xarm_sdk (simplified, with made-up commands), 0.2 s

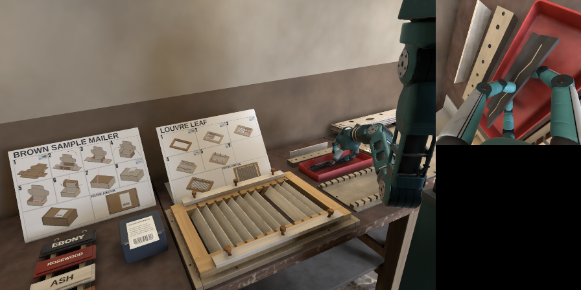R 499 -87 844, 52 9 -85, -83 -16 -53, 49, tips 0 6 142, 39 23 152, -40 23 151. Base. Camera -435 578 1369, 91 -15 -38, -19 -98 -8
arm.set_servo_cartesian([499.1, -86.5, 844.3, -147.9, -0.5, -79.2])
arm.set_gripper_position(279)
arm.move_thumb(0.0, 6.2, 142.1)
arm.move_index(39.4, 22.7, 152.3)
arm.move_middle(-39.8, 23.0, 151.3)
base.move(0.0, 0.0, 0.0)

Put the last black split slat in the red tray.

arm.set_servo_cartesian([499.0, -86.5, 844.6, -147.9, -0.4, -79.2])
arm.set_gripper_position(378)
arm.move_thumb(0.0, -13.3, 154.1)
arm.move_index(49.9, 29.2, 152.3)
arm.move_middle(-50.3, 29.5, 151.4)
